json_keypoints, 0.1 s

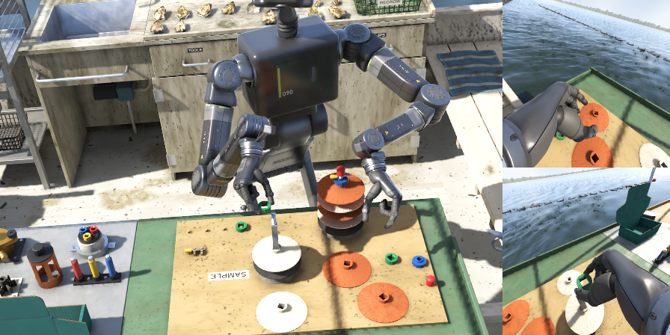R 480 -281 258, 62 26 -74, 38 -92 0, 17, tips 16 24 125, 15 69 126, 6 44 67, -10 41 59, -21 41 54. L 608 -5 200, 45 -59 -67, -79 -61 0, 30, tips 15 -16 125, 15 -78 126, 7 -44 74, -10 -40 66, -21 -39 60. Base. Camera 1807 -693 1538, -74 22 -64, 34 94 -8
{"right": {"points": [405.8, -311.8, 347.6, 472.6, -263.8, 258.3, 486.9, -298.1, 258.2], "thumb": [16.1, 24.2, 124.6], "index": [15.3, 69.1, 125.8], "middle": [6.5, 43.7, 66.8], "ring": [-9.8, 41.1, 59.4], "little": [-21.1, 40.8, 53.7]}, "left": {"points": [553.9, 66.1, 280.7, 588.0, -20.2, 200.5, 628.0, 10.5, 200.3], "thumb": [15.1, -15.6, 124.6], "index": [15.1, -78.2, 125.7], "middle": [6.5, -43.8, 73.7], "ring": [-9.8, -39.9, 66.2], "little": [-21.1, -38.9, 59.6]}, "base": [0.0, 0.0, 0.000]}

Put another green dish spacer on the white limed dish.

{"right": {"points": [416.0, -293.3, 346.4, 485.9, -252.4, 257.1, 494.4, -273.1, 257.0], "thumb": [16.2, 29.1, 123.8], "index": [15.2, 63.8, 125.0], "middle": [6.4, 43.7, 66.3], "ring": [-9.9, 41.2, 59.3], "little": [-20.6, 40.3, 53.5]}, "left": {"points": [562.0, 103.6, 247.0, 597.6, 17.9, 166.9, 637.2, 49.3, 166.8], "thumb": [15.0, -14.9, 124.6], "middle": [6.5, -43.5, 73.0], "ring": [-9.8, -39.9, 66.1], "little": [-20.9, -38.8, 59.7]}, "base": [0.1, 0.2, 0.000]}
